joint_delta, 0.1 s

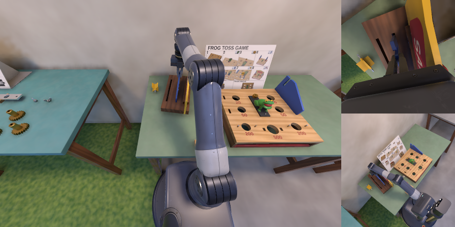R joints -9 53 32 0 95 18, 664 95 116, 0 0 -100, -15 -99 0, 8. Torso joints 304. Base. Head 0 53. Camera 16 154 561, 60 0 -80, 0 -100 0

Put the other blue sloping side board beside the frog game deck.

R500499494500506500492 B500500500
